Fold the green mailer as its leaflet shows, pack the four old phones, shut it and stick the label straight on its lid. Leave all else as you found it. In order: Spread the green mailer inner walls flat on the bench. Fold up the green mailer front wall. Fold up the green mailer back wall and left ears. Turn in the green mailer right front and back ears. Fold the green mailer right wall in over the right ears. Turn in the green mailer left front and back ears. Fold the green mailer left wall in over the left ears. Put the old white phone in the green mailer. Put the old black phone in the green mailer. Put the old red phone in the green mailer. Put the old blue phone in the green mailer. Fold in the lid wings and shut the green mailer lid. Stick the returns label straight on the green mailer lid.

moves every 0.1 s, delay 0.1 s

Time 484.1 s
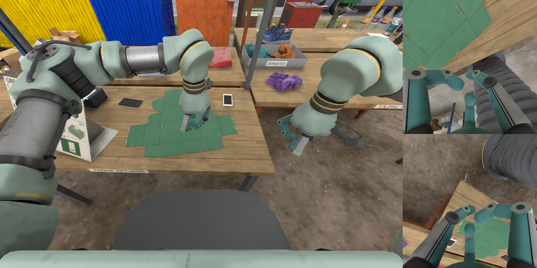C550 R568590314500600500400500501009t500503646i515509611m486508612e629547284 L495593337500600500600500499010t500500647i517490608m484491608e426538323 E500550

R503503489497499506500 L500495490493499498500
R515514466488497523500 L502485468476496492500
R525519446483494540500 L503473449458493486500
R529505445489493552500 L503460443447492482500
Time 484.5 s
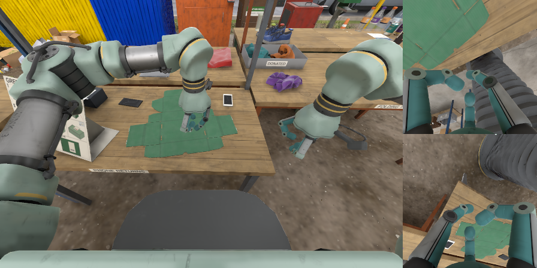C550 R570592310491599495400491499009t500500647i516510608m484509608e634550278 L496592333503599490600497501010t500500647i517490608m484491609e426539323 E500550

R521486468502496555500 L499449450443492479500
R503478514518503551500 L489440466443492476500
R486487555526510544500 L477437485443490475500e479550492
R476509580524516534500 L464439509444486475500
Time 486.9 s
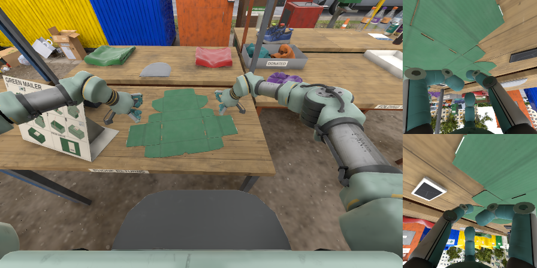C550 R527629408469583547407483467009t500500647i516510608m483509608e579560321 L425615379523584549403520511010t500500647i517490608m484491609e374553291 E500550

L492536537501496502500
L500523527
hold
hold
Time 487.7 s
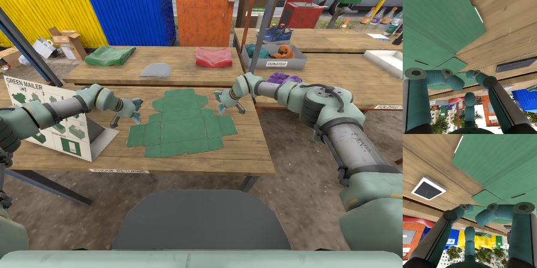C550 R527629408469583547407484467009t500500647i516510608m483509608e579561321 L418629392516583553401516504010t500500647i517490608m484491609e380561298 E500550

R501498498 L503498499
R501498497 L503497498
hold
R501498497
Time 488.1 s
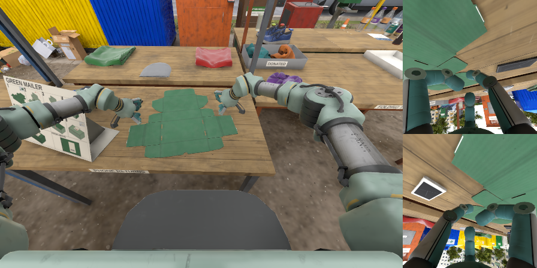C550 R527629408469583547407484467009t500500647i516510608m483509608e579561321 L419629392516583553401516504010t500500647i517490608m484491609e380561298 E500550

hold
hold
R503511498 L502511499
R505523497 L504523499
R505529496 L504529499
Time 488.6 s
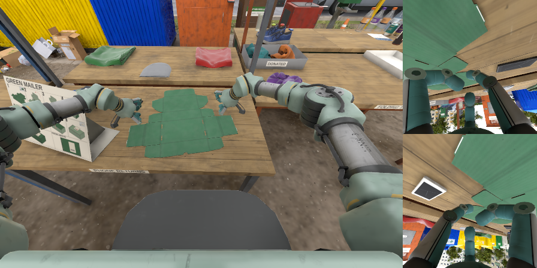C550 R527629408469583547407484467009t500500647i516510608m483509608e579561321 L419629392516583553401516504010t500500647i517490608m484491609e381562298 E500550

R503524497500500500500 L503524500501501500500
R501520498 L502520499
R501516495 L502517496
R507510484498501499500 L507510488498501501500
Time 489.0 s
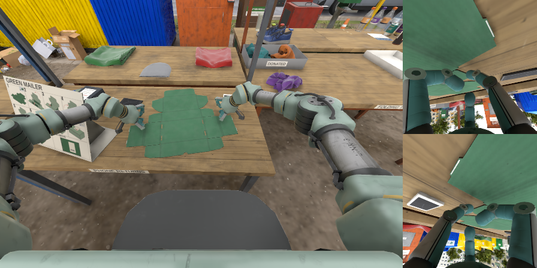C550 R528639407469583546407483468009t500500647i516510608m483509608e577567320 L420640392516583553401516504010t500500647i517490608m484491609e383567299 E500550

R515503470496502498500 L513503479496502502500
R520501459494503497500e531482493 L519501471494503503500e498493501
R522501456494504496500 L521500469493503503500e498491500
R521501456494504496500 L521501469493503503500t500502502e500492502
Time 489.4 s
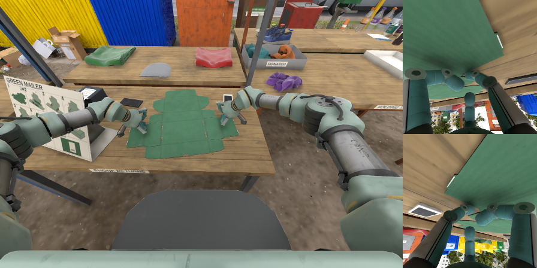C550 R531642400471585544406484470011t500502646i516510608m483509608e585565319 L423642387516585551401515506011t500498646i517490608m484491609e382567298 E500550

R521501457493503496500t500497502 L520501469493503503500
R521501456493503497500 L520501468493503503500t500503502
R521501456493503497500t500496502 L520501468492503502500
R521501456493503496500t500496502 L520501468492503502500
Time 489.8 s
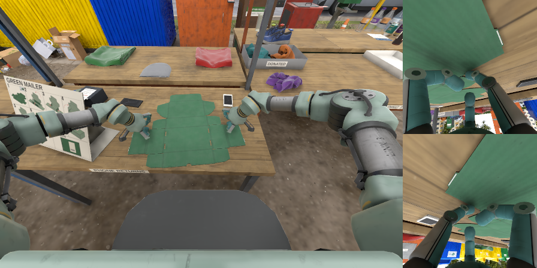C550 R538642386477589539404486475011t500502646i516510608m483509608e595559315 L430641377515589544401512509011t500499646i517490608m484491609e381564298 E500550

R521501457493503496500t500495502 L520502468492503502500
R521501457493503496500t500495503 L520502468493503503500t500503501
R521501456493504496500e519492488 L520502468493503503500
R521501456493504496500t500495503e518491488 L521502468493503503500
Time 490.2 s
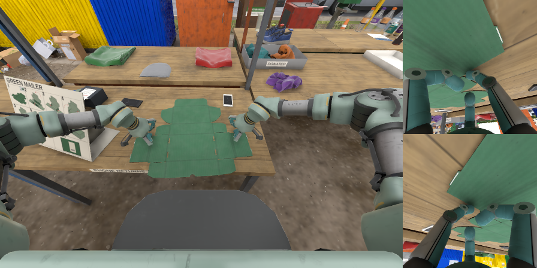C550 R546641369482593533403489480010t500501646i516510608m483509608e606554309 L437641365514593535401510512010t500499646i517490608m484491609e381562299 E500550

R521502456493504496500e517492488 L521501469492503503500t500503502
R521502456493503497500t500495502e518494487 L520502469492503503500
R520502458493503497500e518495487 L519502470493503502500
R514502470t500494503e512498491 L513502478495503502500
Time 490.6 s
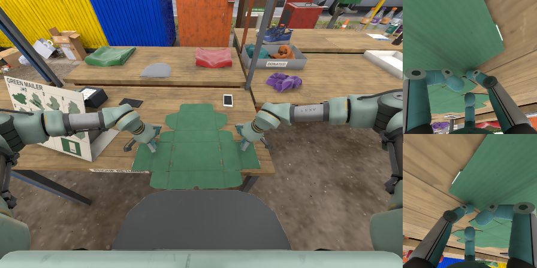C550 R552642357487595528402491484010t500501646i516510608m483509608e611552305 L443641356512595528401508514010t500500647i517490608m484491609e383561301 E500550

R508501484e504500496 L507502487
Re498500501
hold
hold
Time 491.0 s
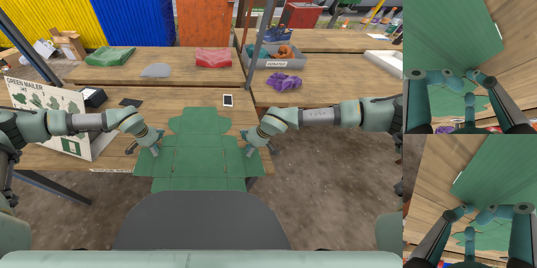C550 R555641350488596524401492486010t500500646i516510608m483509608e614550302 L447641351511596525402507516010t500500647i517490608m484491609e384561302 E500550

hold
Rt500494504
R501500499 L500501497
R501489504 L500493499e503494503
R501478513 L500482501e502488503
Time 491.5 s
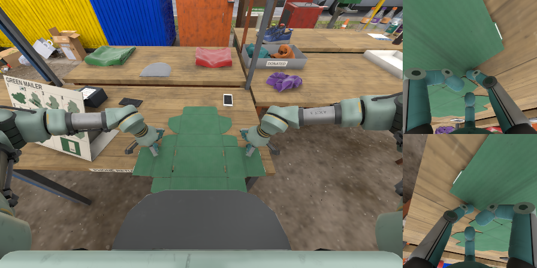C550 R555641350489596524401492486009t500500647i516510608m483509608e614549303 L447641351511596524402507517010t500500647i517490608m484491609e384560302 E500550

R501467528t500497501 L501469500t500501501e499481501
R500466536t500503498 L500463496t500499499e497478499
R500475529t500505497 L500471495t500498499e498484499
R500487515
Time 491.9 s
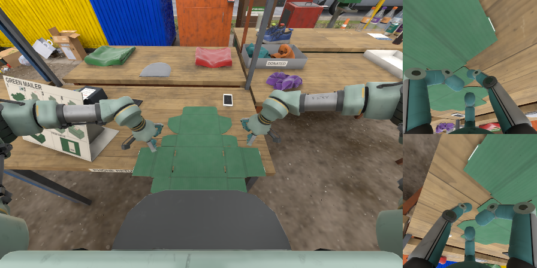C550 R556631359489597524401492486011t500497648i516510608m483509608e612544304 L447631351511596524402507516010t500501647i517490608m484491609e383555301 E500550

hold
hold
hold
hold
hold
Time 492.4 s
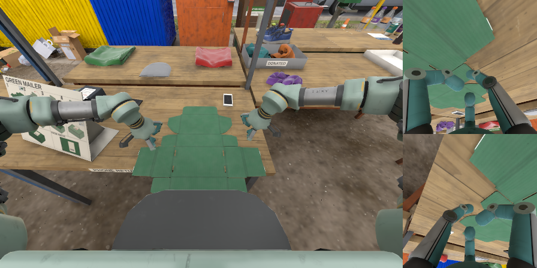C550 R556629361489597523401492486009t500500647i516510608m483509608e610542305 L447629350511597524402507516010t500500647i517490608m484491609e382552301 E500550

L499499498
hold
L498499498
hold
hold
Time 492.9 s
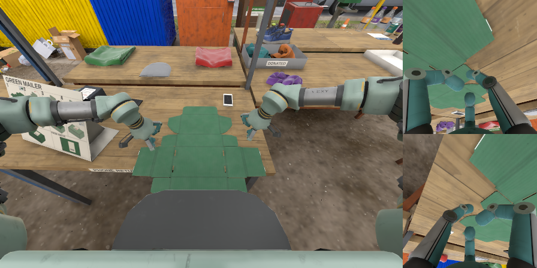C550 R556629361489597523401492486009t500500647i516510608m483509608e610542305 L446629350511597524402507516010t500500647i517490608m484491609e382552301 E500550

hold
B499500500
B491501500
B477502500
B461502500
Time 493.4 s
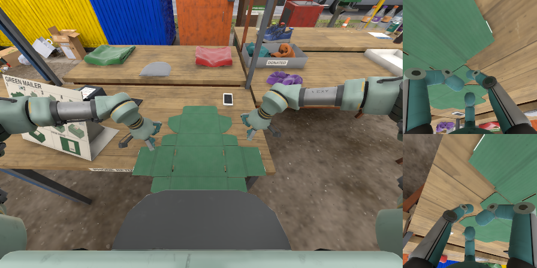C551 R556630360489597523401492486009t500500647i516510608m483509608e610542304 L446629349511597523402507516010t500500647i517490608m484491609e382552300 E500550

R499494492 B449503500
B445504499
B448504499
L500501503 B459503500
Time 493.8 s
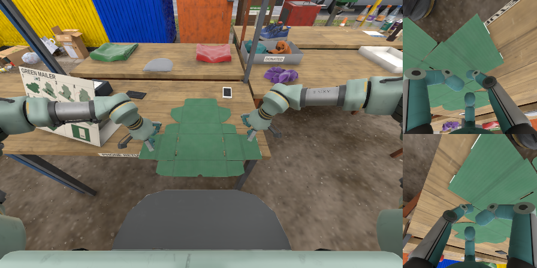C550 R556628361489596524401492486009t500500647i516510608m483509608e611542308 L446628350511596524402507517010t500500647i517490608m484491609e381552304 E500550

B474501500
hold
hold
hold
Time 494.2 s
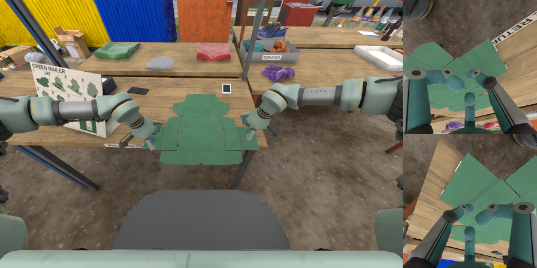C550 R556629363489596524401492486009t500500647i516510608m483509608e610543307 L446629352511596524402507516010t500500647i517490608m484491609e383553303 E500550

hold
hold
hold
hold
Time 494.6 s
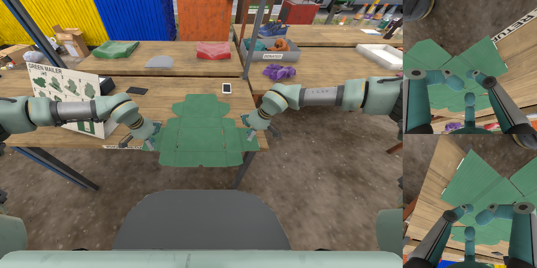C550 R556629361489597523401492486009t500500647i516510608m483509608e611542304 L446629350511597524402507516010t500500647i517490608m484491609e382552300 E500550

hold
hold
hold
hold
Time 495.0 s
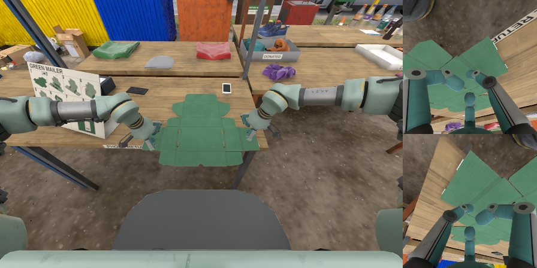C550 R556629361489597523401492486009t500500647i516510608m483509608e610542305 L446629350511597524402507516010t500500647i517490608m484491609e382552300 E500550

R500498498
R500499502500502503500 L502499495
R501500516500508511500 L508500486498502501500
R502501529500515520500 L515501477495503503500
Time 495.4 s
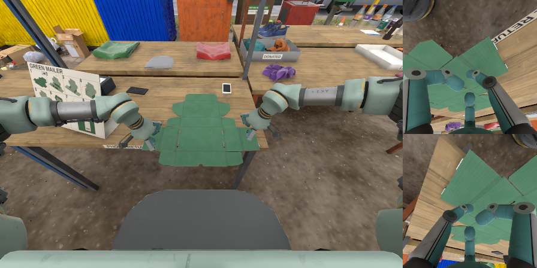C550 R556629362487596524401490487009t500500647i516510608m483509608e611543305 L447629349511597524402507516010t500500647i517490608m484491609e382552301 E500550

R503502538501519525500 L520501471494505504500
R504502540501521527500 L521501469494505504500
R504501540501521527500 L520502468494505503500
R503501539501521527500 L519502468493504503500
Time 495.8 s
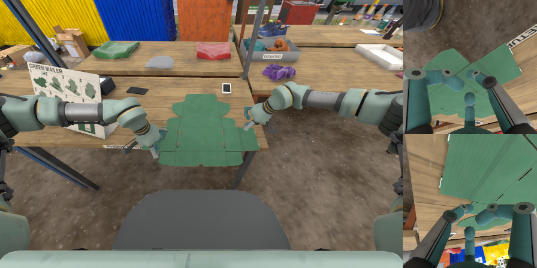C550 R556630375466589529408461510009t500500647i516510608m483509608e613552303 L453630339508598516402504522010t500500647i517490608m484491609e385552304 E500550

R501501539501520527500 L519502468493504503500
R501502539501520527500 L519502468494504503500e519498515
R501502539501520527500 L519502469494504503500
R502502539501521526500 L519502469494505504500
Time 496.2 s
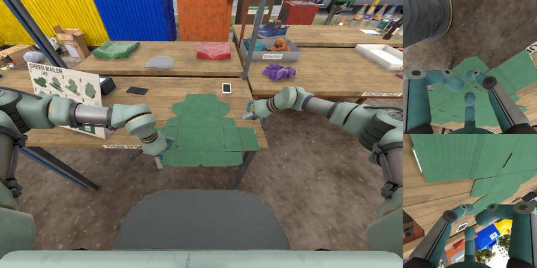C550 R556630390447574541431434530009t500500647i516510608m483509608e612565302 L460631328505600509404502526010t500500647i517490608m484491609e390552308 E500550

R501501539501521527500 L519501469493505504500
R501501534501519524500 L518502471494504503500
R500501521501513516500 L511501481
L505500491
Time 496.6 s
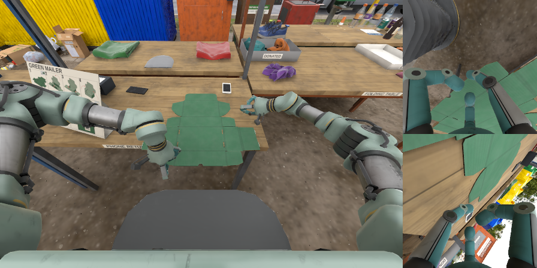C550 R556630404438556555463417543009t500500647i516510608m483509608e605578304 L466631317500600501405500531010t500500647i517490608m484491609e398551313 E500550

hold
hold
hold
hold
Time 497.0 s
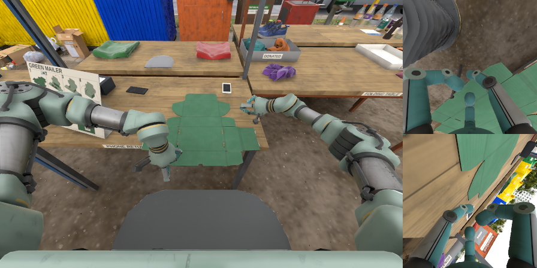C550 R557630406438553558468416543009t500500647i516510608m483509608e604580304 L467632316500600500405500531010t500500647i517490608m484491609e400552314 E500550

hold
R498498498
R498497498
R498497498
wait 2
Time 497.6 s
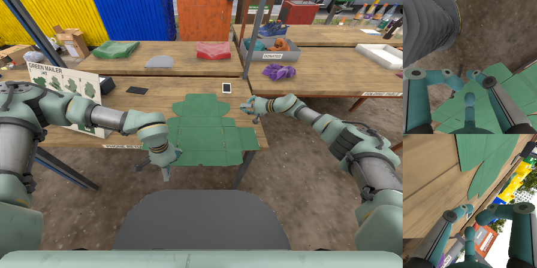C550 R556630406438553557467416543009t500500647i516510608m483509608e604580304 L467632316500600500405500531010t500500647i517490608m484491609e399552314 E500550

hold
Lt500509503i503498507m497498507
Lt500542508i519489527m480489527
Lt500579498i552470532m448470532
Lt500585482i568461513m432461513
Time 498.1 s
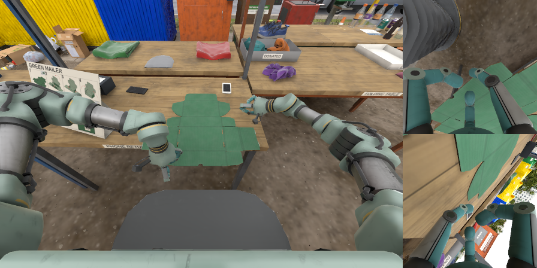C550 R556630406438553557467416543009t500500647i516510608m483509608e604580304 L467632317500600500405500531027t500515652i521488620m479488620e399552314 E500550

Lt500564473i558467492m442467492
Li531482486
Lt500513489i512493491m488493491
hold
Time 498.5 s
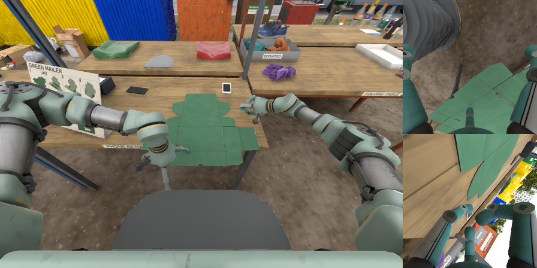C550 R556630406438553557467416543009t500500647i516510608m483509608e604580304 L467632317500600500405500531142t500605631i592447632m408447632e399552314 E500550

hold
R496500500 L502508498501500497500t500502499
R491502503 L505522496504500493500t500502499
R486504505 L507533495505500490500m497498498
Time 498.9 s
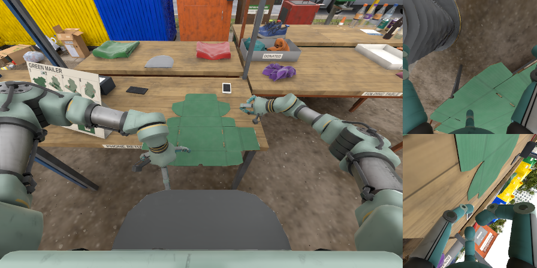C550 R556630406438553557467416543009t500500647i516510608m483509608e604580304 L467632317501600501405501532142t500608628i593447631m407447631e399553314 E500550

R485505505 L508536495506500489500
R489503503 L507533497505500490500
R494501501 L506529497505500492500e494527490
L504524498504500495500
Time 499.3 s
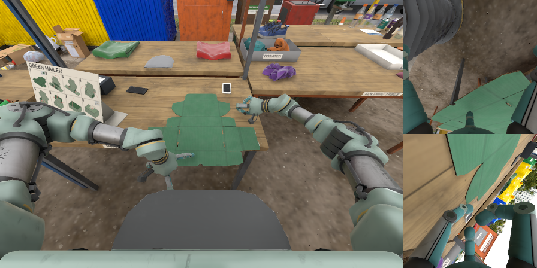C550 R552633408438554557467416543009t500500647i516510608m483509608e599581307 L471646315514599507406511532142t500609627i593447631m404445629e395567309 E500550

L503519498502500497500
L501516500501500498500
L500514501
L500510501m502501501
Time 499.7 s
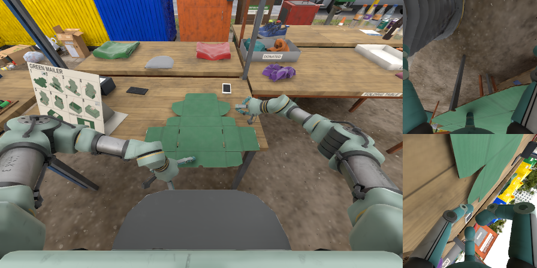C550 R551633408438553557467416543009t500500647i516510608m483509608e599582307 L472653315518598510406514532142t500609627i593447631m403444628e394572308 E500550

L500505500
hold
hold
hold
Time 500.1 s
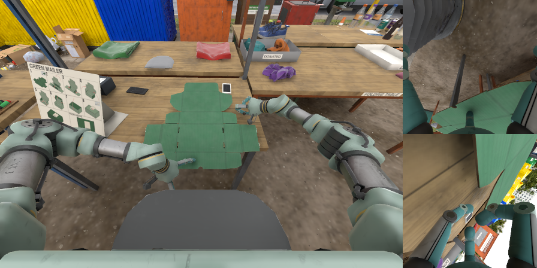C550 R551633408438553557467416543009t500500647i516510608m483509608e599582307 L472656316519598510407515533142t500609627i593447631m406445629e394574307 E500550

hold
R492496499501500500500
R486495501 Lm499499499
R481495504502500500500
R481496507 Lm499499499
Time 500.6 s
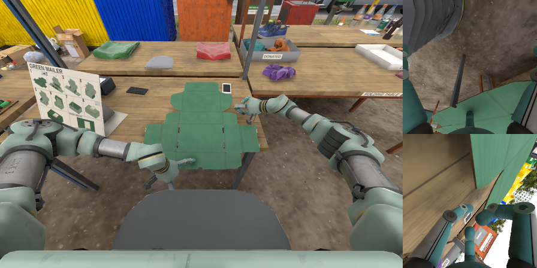C550 R549633409438553558468416543009t500500647i516510608m483509608e598582307 L472656316519598510407515532142t500609627i593447631m405445629e394574307 E500550

R481498509 Lm499500499
R483498509
R489499506
hold
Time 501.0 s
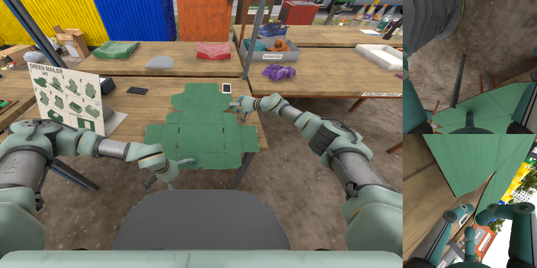C550 R543632412438552558467415542009t500500647i516510608m483509608e592582310 L472656316519598510407515532142t500609627i593447631m405445629e395574307 E500550

R498498499
hold
hold
L498488499500499499500
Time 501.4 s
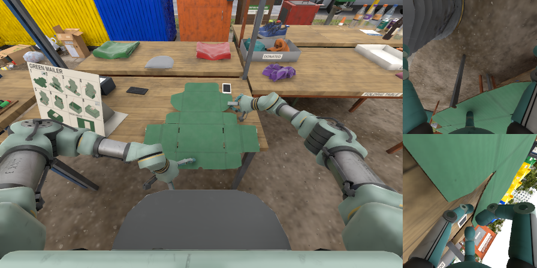C550 R541632413438552558468415542009t500500647i516510608m483509608e590582311 L472656316519598510407515532142t500609627i593447631m405445629e395574307 E500550

L496478500500497498500
L495474511500493496500m498499498e488484496
L496478524499489495500m499499499
L496487538498486494500
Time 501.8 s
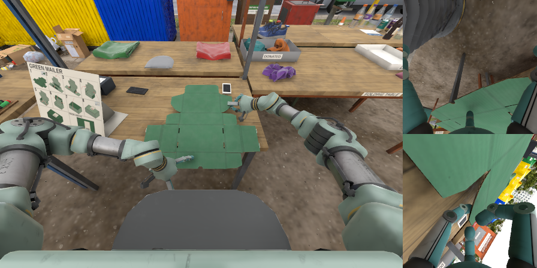C550 R541632413438552558467415542010t500500647i516510608m483509608e590582311 L471650317521597511406517529142t500609627i593447631m405445629e392571306 E500550

L497494546497484493500
R500498498 L498502546497485494500
L498508541498487495500e506506503
L499515526499492497500e506510502
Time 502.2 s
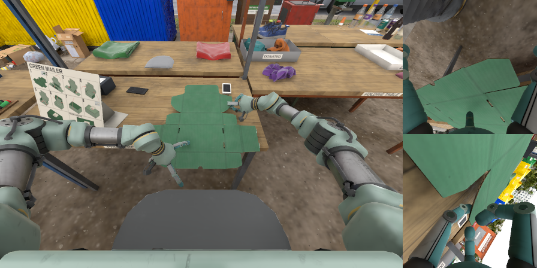C550 R541632413438552558467415542010t500500647i516510608m483509608e591582311 L470647332526596512404525511142t500609627i593447631m404445628e390570305 E500550

Rt500501499 L500520512500496498500e507513501
L500523502
R499495497 L499523499m500502501
R499485493505495500500 L499519498
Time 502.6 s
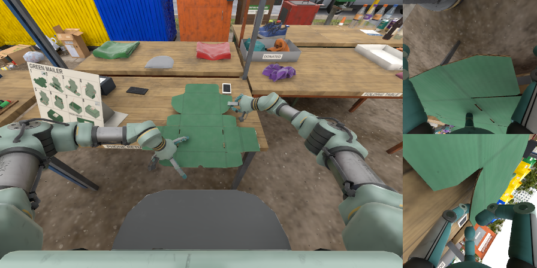C550 R542633413438552558467415542010t500498647i516510608m483509608e591582311 L470653339529595514404529504142t500609627i593447631m403442626e391574305 E500550

R500473489511489499500t500504498 Lm503505504
R501468486514484499500 Lm505507507
R502467485514482498500 Lm506508508
R502468484512481498500t500505498 Lm507509508
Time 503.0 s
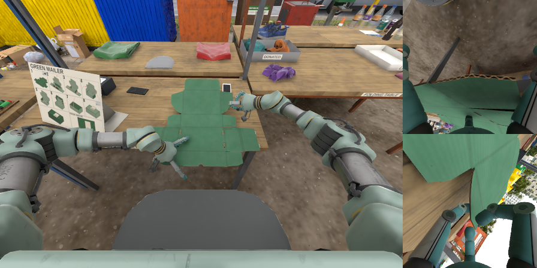C550 R542626410433547557463412529011t500498648i516510608m483509608e595582310 L470656340532593518405531506142t500609627i593447631m401440624e391577304 E500550

R501466484511480498500 Lm508510509
R500465482510479498500t500506497 Lm508511509
R501464480509479498500 Lm508511508
R501463473507478499500 Lm508511508
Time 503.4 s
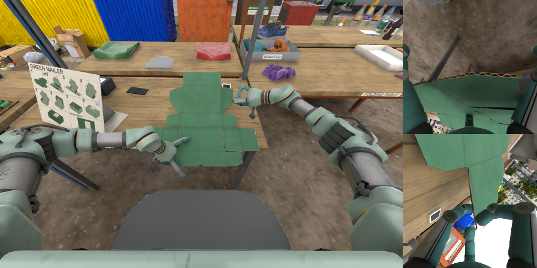C550 R541614405422542546456411507010t500499647i516510608m483509608e599578309 L470656340532593519405532506142t500609627i593447631m402442626e390577304 E500550

R500463466505478500500 Lm508511508
R500467458504480500500t500498501
R500473452503483500500t500497502 Lm508511508
R500483446503486500500
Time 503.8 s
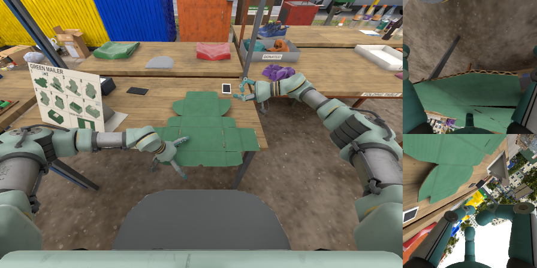C550 R541601393412540527456411488011t500503645i516510608m483509608e604572308 L470655341532593519405532507142t500609627i593447631m403443627e390577304 E500550

R499492443503489500500t500498501 Lm508512508
R499502442504490500500
R499509442504491500500 Lm509512508
R499517444504491500500
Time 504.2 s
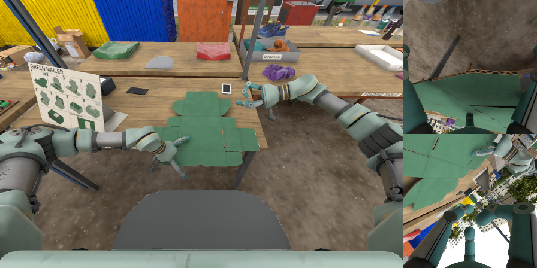C550 R541598374409539516458412478009t500500647i516510608m483509608e616572297 L470655341532593519405532507142t500609627i593447631m403444627e390577304 E500550

R498522447504491501500
R498527452503491501500
R498528458503492501500 Lm509511508
R499527466502494500500
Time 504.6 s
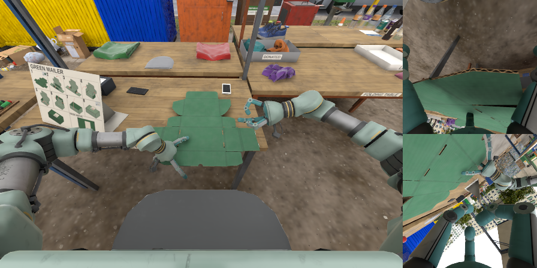C550 R541605354408538508461413469009t500500647i516510608m483509608e625576286 L470655341532593519405532507142t500609627i593447631m404445628e390577304 E500550

R499524473502496500500
R499515484
R499507493
R499501499500499500500
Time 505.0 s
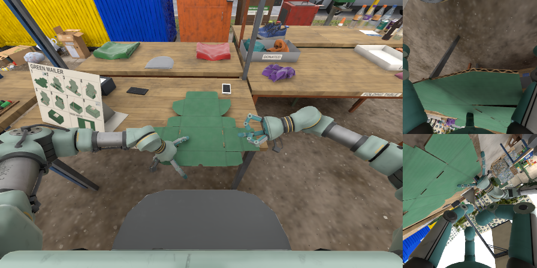C550 R541614344408538504463414464009t500500647i516510608m483509608e627579280 L470655341532593519405532507142t500609627i593447631m404445628e390577304 E500550

hold
Lm510511508
hold
hold
